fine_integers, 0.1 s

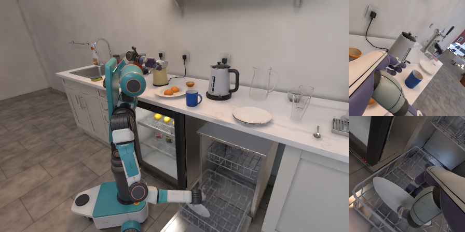R 463 -260 173, -14 6 -99, 56 83 -3, 19, tips 15 32 121, 21 68 122, 4 64 123, -13 65 119, -27 66 108. L 281 251 953, 20 -92 -33, -98 -22 3, 93, tips 15 10 122, 21 -103 119, 4 -105 123, -13 -106 119, -28 -102 98. Camera 286 -1034 1232, 9 88 -47, 99 -12 -5
46295,-26037,17315,-8858,-28538,-191,1937,1508,3151,12116,2063,6818,12247,416,6359,12264,-1287,6452,11918,-2738,6602,10776,28085,25068,95262,16491,-12913,11387,9310,1497,975,12201,2127,-10344,11904,396,-10495,12289,-1256,-10561,11937,-2831,-10155,9839

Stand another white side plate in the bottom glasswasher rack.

46198,-26199,18455,-8857,-28536,-188,2104,1513,3053,12171,2063,6818,12347,413,6381,12267,-1285,6492,11916,-2766,6711,10776,28121,25070,95259,16491,-12914,11386,9310,1496,974,12201,2128,-10341,11905,396,-10491,12290,-1257,-10562,11937,-2831,-10153,9841
